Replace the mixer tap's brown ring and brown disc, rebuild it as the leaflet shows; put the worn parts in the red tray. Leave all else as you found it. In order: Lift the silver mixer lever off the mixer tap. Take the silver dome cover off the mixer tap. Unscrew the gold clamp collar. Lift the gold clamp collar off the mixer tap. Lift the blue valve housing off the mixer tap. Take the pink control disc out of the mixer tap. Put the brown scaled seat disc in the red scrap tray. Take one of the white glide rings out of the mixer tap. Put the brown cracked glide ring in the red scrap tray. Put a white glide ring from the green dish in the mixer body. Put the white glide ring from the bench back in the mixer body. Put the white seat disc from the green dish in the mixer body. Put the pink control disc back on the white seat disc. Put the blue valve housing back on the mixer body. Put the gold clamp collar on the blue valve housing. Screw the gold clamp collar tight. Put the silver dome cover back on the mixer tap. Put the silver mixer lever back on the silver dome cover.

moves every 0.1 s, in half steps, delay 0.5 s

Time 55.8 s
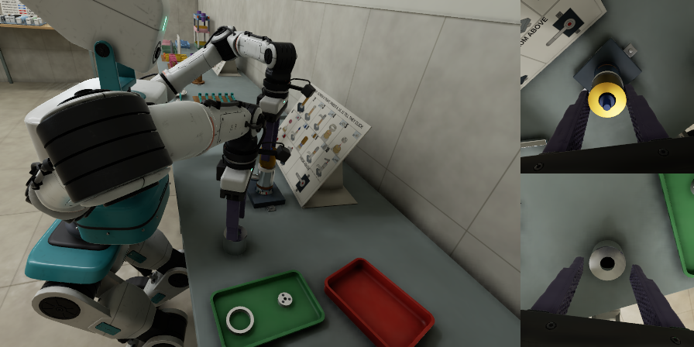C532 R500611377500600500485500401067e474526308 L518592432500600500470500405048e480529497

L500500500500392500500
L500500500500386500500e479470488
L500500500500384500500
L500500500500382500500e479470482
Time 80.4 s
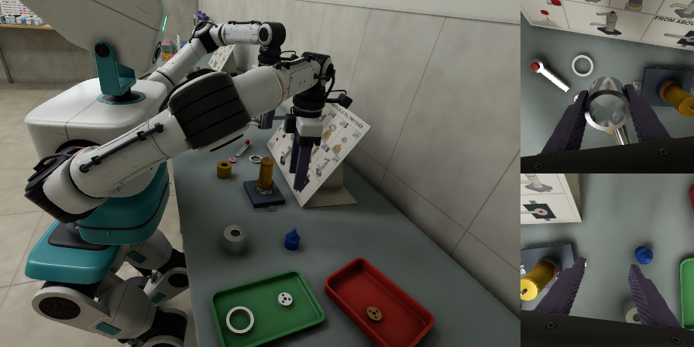C532 R533591405502600500508500400062e491528342 L513585474500600499554499416050e458531525

R490502517
L500498500499500502500
L500498500
hold
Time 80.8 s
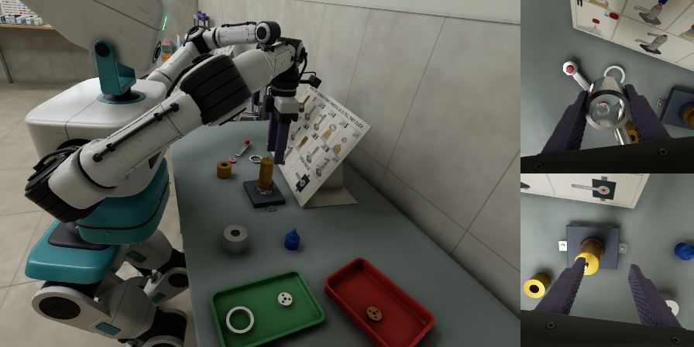C532 R521589427500600499523499403062e490526359 L511586492500600500566500424050e451536533

R501502498
R501508498
R501520498
R500538500
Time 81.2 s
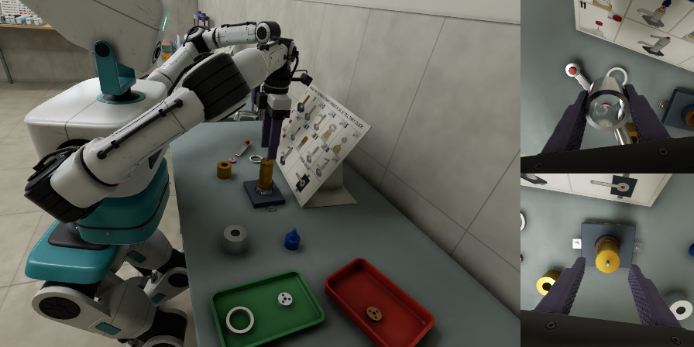C532 R518589432500600500524500403062e490527363 L511586493500600500566500424050e451536533

R500556500
R500570500e514520495
R500578500e514522498
R500574500e514524498
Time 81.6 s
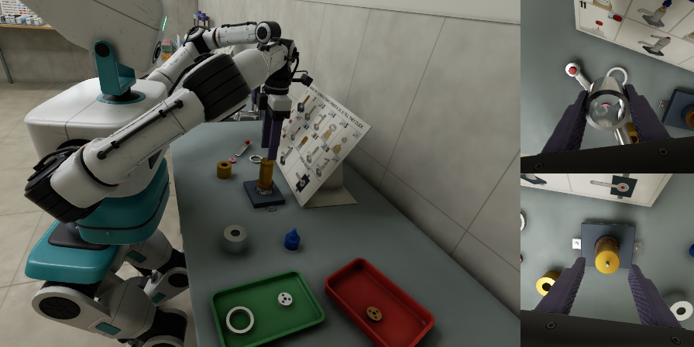C532 R518590432500600500524500403062e490527362 L511586493500600500566500425050e451536533

R500562500e513522499
R500542500e508514499
R498524499
R498510499
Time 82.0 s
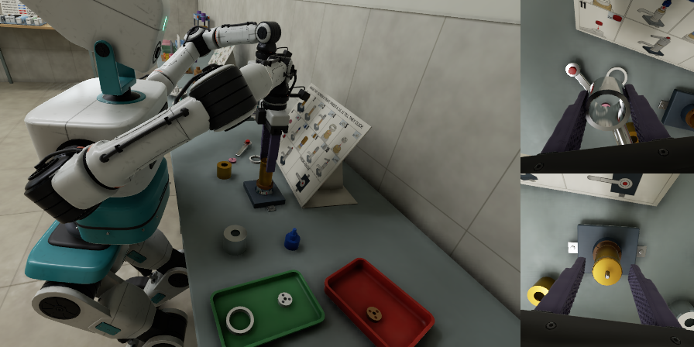C532 R518602432500600500524500403062e493531361 L512586493500600500566500425050e451536533

R500504500500498500460
R502502501500498500460
R500500500500500500460
R500498500500500500460
